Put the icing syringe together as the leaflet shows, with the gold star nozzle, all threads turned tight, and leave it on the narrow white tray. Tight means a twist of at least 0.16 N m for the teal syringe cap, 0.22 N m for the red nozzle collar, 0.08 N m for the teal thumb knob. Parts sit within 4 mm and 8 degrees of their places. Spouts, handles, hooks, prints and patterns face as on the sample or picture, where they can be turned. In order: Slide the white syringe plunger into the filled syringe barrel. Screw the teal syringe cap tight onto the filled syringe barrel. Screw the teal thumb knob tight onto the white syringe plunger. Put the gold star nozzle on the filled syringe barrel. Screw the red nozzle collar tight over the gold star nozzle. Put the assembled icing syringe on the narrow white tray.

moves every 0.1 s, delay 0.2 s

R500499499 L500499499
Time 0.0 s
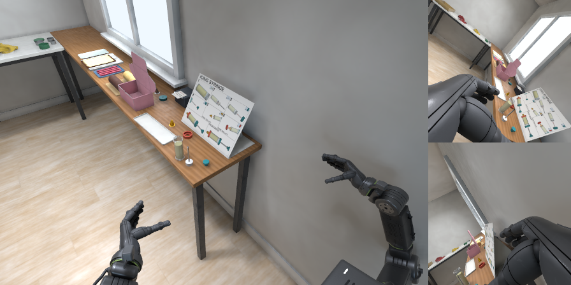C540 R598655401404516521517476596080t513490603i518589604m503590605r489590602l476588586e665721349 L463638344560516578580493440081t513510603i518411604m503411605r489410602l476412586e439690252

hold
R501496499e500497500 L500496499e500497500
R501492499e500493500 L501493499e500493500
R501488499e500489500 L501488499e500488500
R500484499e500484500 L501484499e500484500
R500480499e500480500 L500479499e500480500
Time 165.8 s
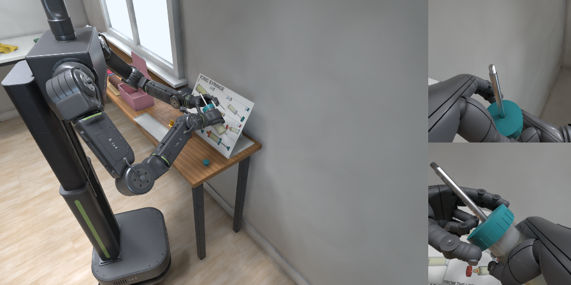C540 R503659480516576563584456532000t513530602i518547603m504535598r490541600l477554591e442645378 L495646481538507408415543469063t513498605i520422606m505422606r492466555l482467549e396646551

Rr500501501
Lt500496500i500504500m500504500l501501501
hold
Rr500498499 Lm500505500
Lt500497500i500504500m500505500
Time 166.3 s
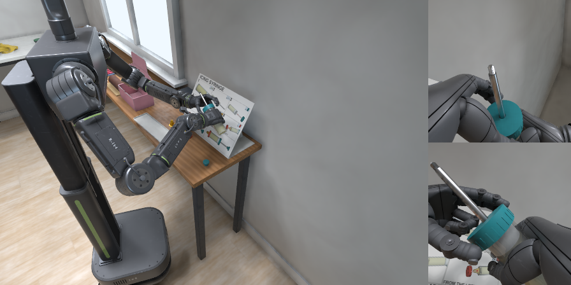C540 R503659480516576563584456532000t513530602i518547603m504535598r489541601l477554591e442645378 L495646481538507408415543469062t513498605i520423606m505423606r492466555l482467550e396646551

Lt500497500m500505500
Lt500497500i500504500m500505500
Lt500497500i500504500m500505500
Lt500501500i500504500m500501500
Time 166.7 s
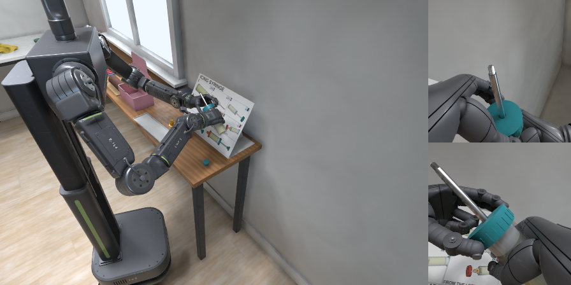C540 R503659480516576563584456532000t513530602i518547603m504535598r489541600l477554591e442645378 L495646482538507408415543469053t513494605i520428606m505429606r492466555l482468550e396646551

Li500504500
Lt500495500i500502500m500503499
Lt501483498i499507499m500509498r500500498l500500498
Lt501472495i499513498m500514496
L499499500502503497500t502470493i499515497m500516495r500500497l501500498
L500499500507508490500t502469493i499517497m500518495l501500498
L501498500515515479500r500500498
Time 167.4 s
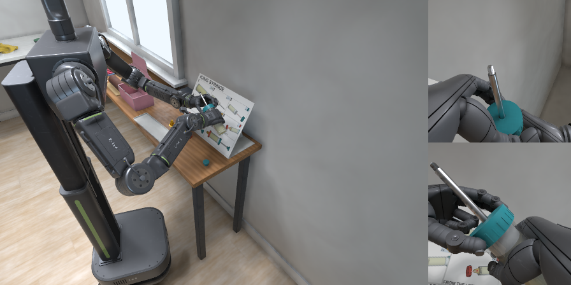C540 R503659480516576563584456532000t513530602i518547603m504535598r489541600l477554591e442645378 L495646481538507408415543469046t513491605i520433605m505432605r492466554l482467549e396646551

L502497500523524467500r500500498l500500498
L502496500530531458500r500500498l500500498
L502495500534536454500
L501495498536538452500t500468492m500516496r500500498l500500498
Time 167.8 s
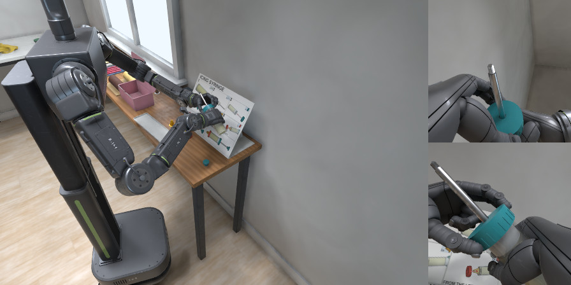C540 R503659480516576563584456532000t513530602i518547603m504535598r489541600l477554591e442645378 L496646481528513405422561486045t514491605i520434605m505433605r492466552l483467547e405638556

L500494497536538452500
L499494496536538451500
L498494496536538451500t499468492i498515497r500499498l500499499
L498495496536538451500
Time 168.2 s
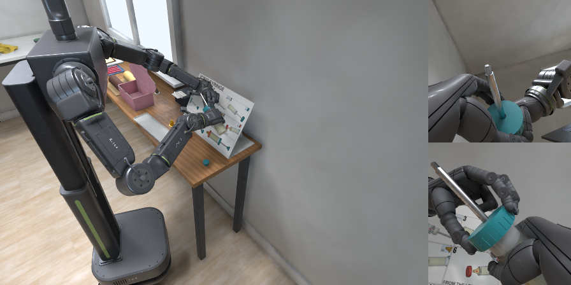C540 R503659480516576563584456532000t513530602i518547603m504535599r489541600l477554591e442645378 L496646481504541409467587538045t514491605i520434605m505433605r492466549l482467544e424623554

L497495496535538451500
L497495496535538451500
L496495496535538451500
L495496495535538451500
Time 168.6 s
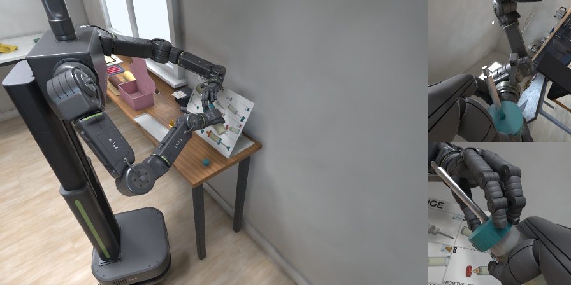C540 R503659480516576563584456532000t514530602i518547603m504535599r489541600l477554591e442645378 L496646481503576435541559570045t514491605i520434605m505433605r492465548l482466543e437608546

L494497496535538451500e509447496
L494498496535538450500
L494499497535538450500
L494499497531534456500
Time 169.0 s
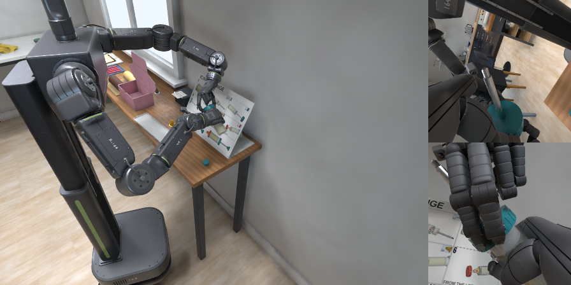C540 R503659480516576563584456532000t514530602i518547603m504535599r489541600l477554591e442645378 L495646480527588462584498554045t513491605i520434605m505433605r492465548l482466543e442593544

L495499498524527465500
L496499498516518477500
hold
L497498499
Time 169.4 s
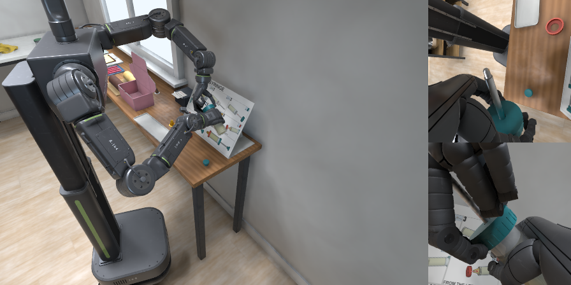C540 R503659479516576564584456532000t514530602i518547603m504535599r489541600l477554591e442646378 L495646480556579475583445514045t513491605i520434605m506433605r492465548l482466543e442577543

hold
L497498499500501499500
hold
hold
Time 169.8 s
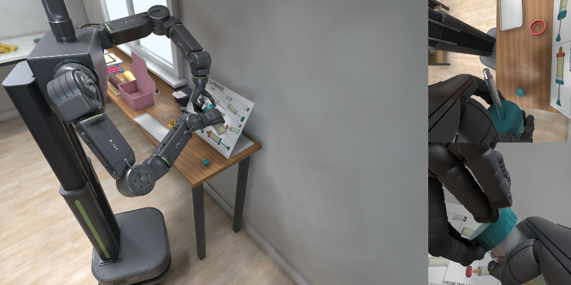C540 R503659479516576564584456532000t514530602i518547603m504535599r489541600l477554591e442646377 L495646480560576476579439506045t513491605i520434605m506433605r492465548l482466543e442574542

L497499499503504495500
L497499499507508490500
L497500499510511485500
L496500499511512483500
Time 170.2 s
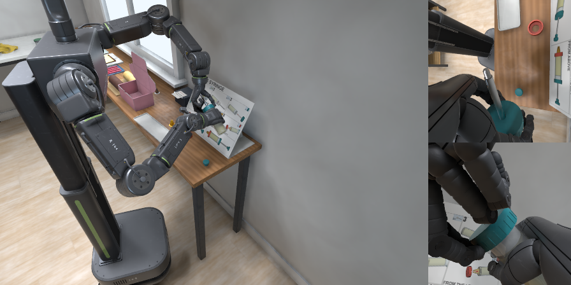C540 R503659479516576564584456532000t514530602i518547603m504535599r489541600l477554591e442646377 L495646480562575476578437503045t513491605i520434605m506433605r492465548l482466543e442574542

L496500498511513483500
L496500499511513483500
L496500499512513483500e501492495
L496500499512513483500e502499497
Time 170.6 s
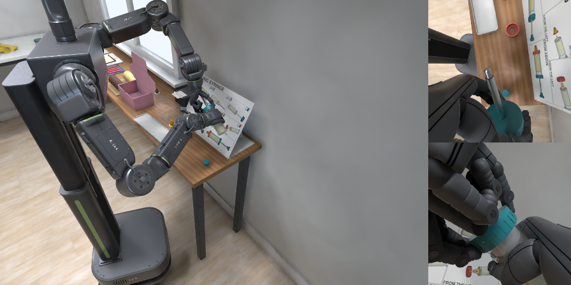C540 R503659479516576564584456532000t514530602i518547603m504535599r489541600l477554591e442646378 L495647480571566476564425484045t513491605i520434605m506433605r492465548l482466543e441569541

L497500499512513483500e502502499
L497501500511512483500e502506500
L497500500509510486500
L497500499507508489500e501508503
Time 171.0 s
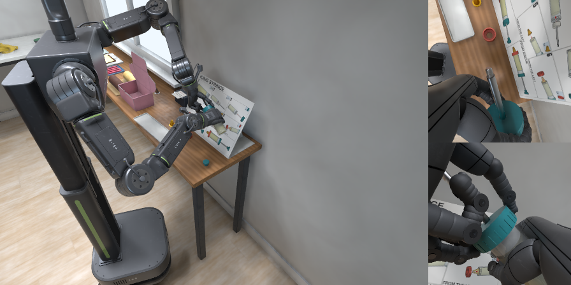C540 R503659479516576564584455532000t514530602i518547603m504535599r489541600l477554591e441645378 L495647481578557474549419468045t514491605i520434605m505433605r492465548l482466543e442567539

R498499500500500500500t499521491m500498498r501499500 L498499500500500500500e500501500
hold
hold
Rt500520492m500499499r501497498
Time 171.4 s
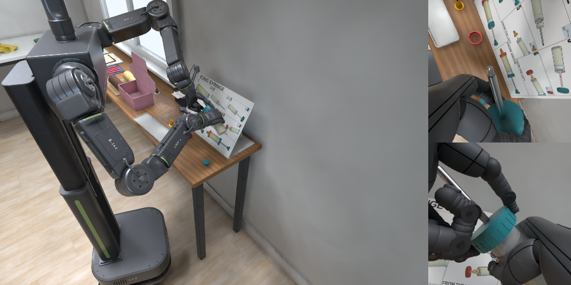C540 R503659479517575564584455531000t513530601i518547603m504535598r490541601l477554591e441646378 L495647481581551471537417458045t515491605i520434605m505433605r492465548l482466543e442569539

Lt498469492r499499499l500499500
hold
L498500501501501498500
L498500500503503496500e501506502
L498500500503504495500
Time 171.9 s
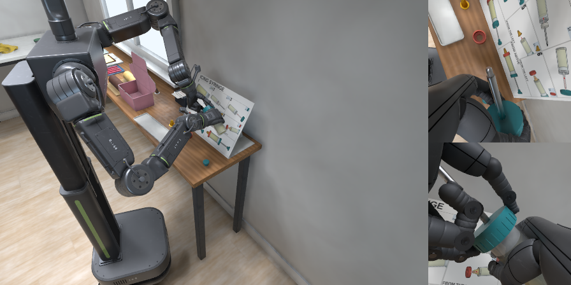C540 R503659479517575564584455531000t513531601i518547603m504535598r490540599l477555591e441646378 L495647481581552472540417460045t513491605i520434605m505433605r491465547l482466543e442568539

Rr500499500
hold
hold
hold
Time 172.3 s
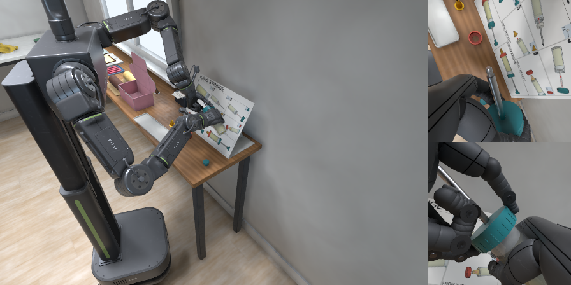C540 R503659479517575564584455531000t513531601i518547603m504535598r490540599l477555591e441646378 L495647481581550471536417457045t514491605i520434605m505433605r491464547l482465543e442570540

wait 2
L499499501
L499499502
hold
Lt497469492i500515497r500499500l500499499
R499499500499499501500
hold
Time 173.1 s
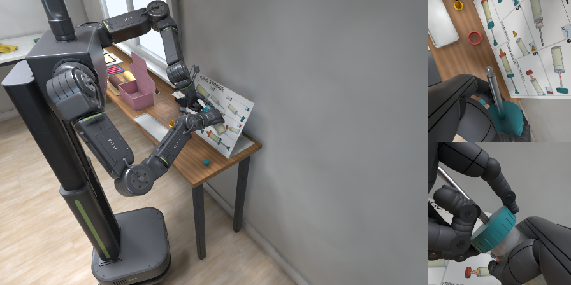C540 R503659480517575564584455531000t513531601i518547603m504535598r490541600l477555591e441646378 L495647481582550471535417457045t514491605i519434605m505433605r491464547l482465543e442570540

hold
Lt497477496i499510498m500511497
Lt499493500i500503500m500503500
Lt500501500i500499500m500499500
Lt500501500i500499500m500499500
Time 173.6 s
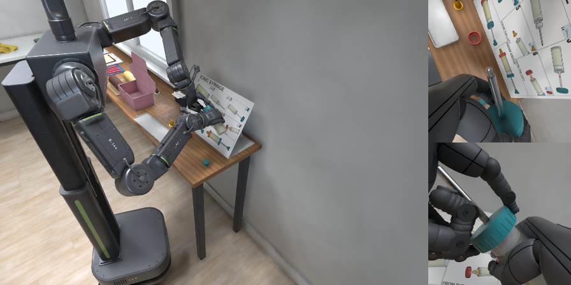C540 R503659480517575564584455531000t514531601i518547603m504535598r490541600l477555591e441646378 L495647481582550471535417457045t514491604i521434605m505433605r491464547l481465542e442570540

Lt499501500i500498500m500498500
Lt499502500i500498500m500498500
Lt499505499i500495500m500494500r500501501l500500501
L498499501499498502500i500493500m500493500r500500503l501502502
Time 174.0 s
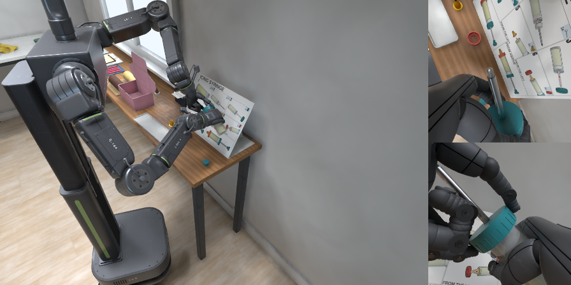C540 R503659479516576563584455532000t513531601i518547603m504535598r490541600l477555591e441645378 L495647481582549470535417457051t514494605i520432605m505431605r491464547l481465542e442570540

L498498501497496504500t499503500m501495500r500501504l501502505
L497497502494493508500t499500501l501502505
L496496503491491512500r500502504
L495494505487487517500l500500503
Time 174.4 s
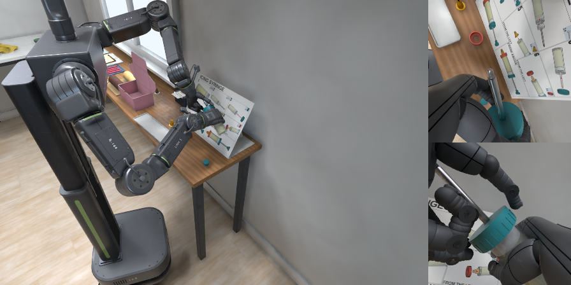C540 R503659479516576564584456532000t513531601i518547603m504535598r490541600l477555591e442645378 L495647481581551472538417459062t513499604i521425605m505424606r491465551l482467546e442570540

L495493506484484521500t500499500r500501503
L495492507481480526500
L494491508478477530500
L493490510474474535500r500500501
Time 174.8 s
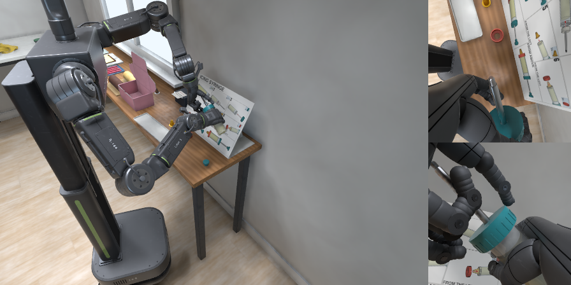C540 R503659479516576564584456532000t513531601i518547603m504535598r490541600l477555591e442645378 L494645483574562475558422478060t513497605i520425605m506424605r491466554l482467549e441571544

L493488511471471539500
L492488512469469542500
Re502499500 L492488513468467544500e494527512
L492488514467466545500e494526512
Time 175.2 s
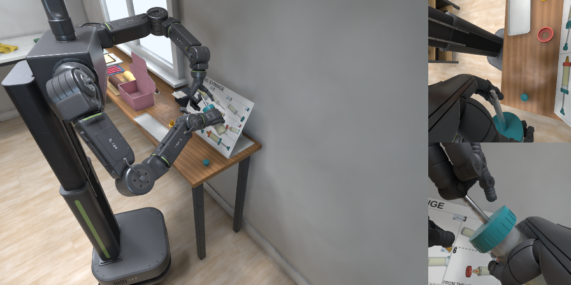C540 R503659479516576564584456532000t513531601i518547603m504535598r490541600l477555591e442645378 L492643486554580474584450518060t513497605i520425605m506424605r491466555l482467550e438577549

L493488514467466545500
L493489515467466545500
L492490515467466545500
L492491516467466545500
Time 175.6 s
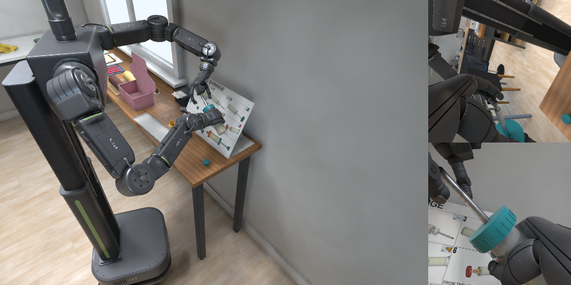C540 R503659479516576563584456532000t513531601i518547603m504535598r490541600l477555591e442645377 L488639490523588458581507559060t513497605i520425605m506424605r491466555l482467550e436586554

R499498499500501499500 L491492516467466545500
R501498494501501499500 L491493516467466546500
R504498487502502498500 L490494515467466546500
R510498476503504496500t501521492m500499500r500499500l499499500 L491495513467466546500
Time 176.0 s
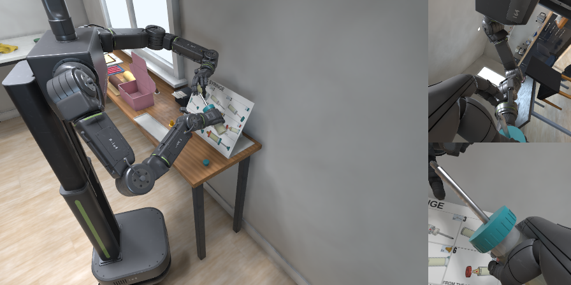C540 R503659479516576563584455532000t513531601i518547603m504535598r490541600l477555591e442645377 L486636494503573432538562569060t513497605i520425605m506424605r491466555l482467550e429598561

R515498465505505494500 L491496510467466546500
R521498453507507492500 L493498507467467545500
R525497443509508490500 L494501504469468543500
R528497438510509489500 L495503501472470540500
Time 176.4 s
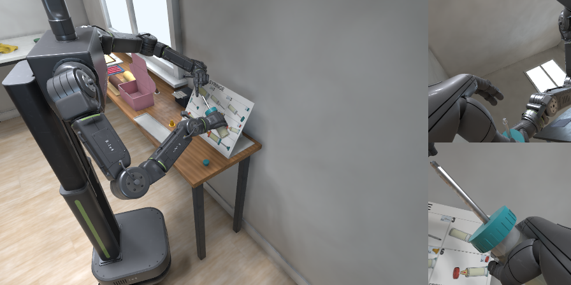C540 R506659474521573565583452527000t514530601i518547603m504535598r490541600l476554591e439645374 L484633497502549413484586548060t513497605i520424605m506424605r491466555l482467550e416609569

R528498437509509489500 L498509496478473536500t500498500i499504500m500503500
R526498443508509491500 L504525485493477529500t500496500i499505500m500505500
R522498451507508492500 L511543474510482523500i500505500m500505500
R517499463506506494500 L516558465524487518500t500497500i500504500m500505500
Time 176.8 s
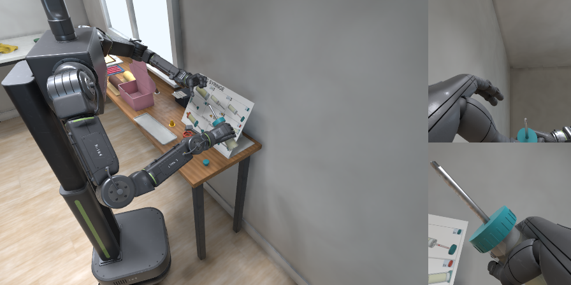C540 R516658453536562570578439513000t514530602i518547603m504535598r490541600l476554591e431645367 L484634498520522405432574503058t513496605i520427605m506426606r491466555l482467550e401617574

R512500474504504496500 L518565461533491515500t500497500
R507499485 L516567460538495513500t500497500
Rl501499500 L513567460540498513500i500502500m500502500
R500498498500501499500 L510565462542500512500t500491499i500505500m500505499r500500498l501500499
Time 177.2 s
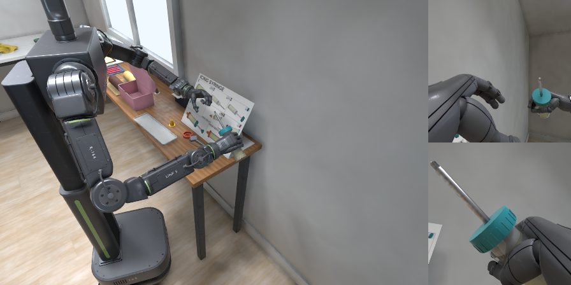C540 R522657442544555571575434505000t514530602i518547603m504535598r490541600l476554591e426646365 L489650490527544414419559504049t513493605i520431605m506431606r491466555l482467550e401625570

L507563464542502512500t500499500i500501500m500501500r501500500l501500500
R498499500 L504559467542504511500i500498500m500498500r500500501
L502555469541505511500r500500501
L500549472539506511500
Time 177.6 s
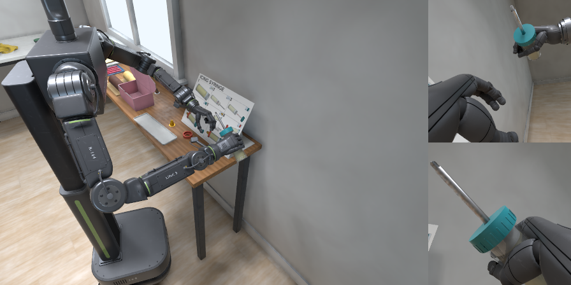C540 R523657440545554571574433503000t514530602i518547603m504535598r490541600l477555591e425646365 L493675477517583446411537528041t513488605i520434605m506434605r492466555l482467549e412629560

L498543476535507510500
L498538482529506508500
L497535487522505506500
L498530493514503504500
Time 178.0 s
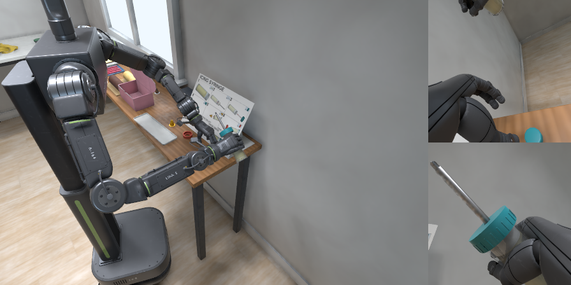C540 R523657440545554571574433503000t514530602i518547603m504535598r490541600l477555591e425646365 L493692469504599484411511545046t513490605i520431605m506431605r492466556l483467550e427628546

L498525497
L498516499
hold
hold
